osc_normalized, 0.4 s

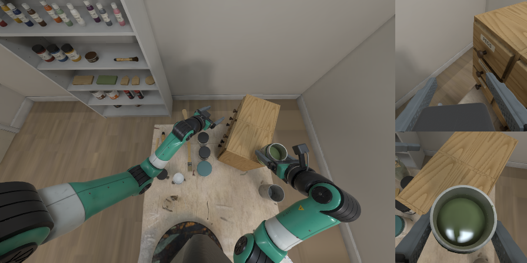R 508 -82 345, 40 44 -80, 74 -68 0, 71. L 534 200 271, 84 0 -54, 0 -100 0, 80. Base. Camera 240 39 851, 26 25 -93, 69 -72 0

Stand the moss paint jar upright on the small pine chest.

[0.278, 0.395, -0.014, -0.005, -0.004, 0.162, -0.60, 0.000, 0.000, 0.000, 0.000, 0.000, 0.000, -1.00, 0.000, 0.000, 0.000]
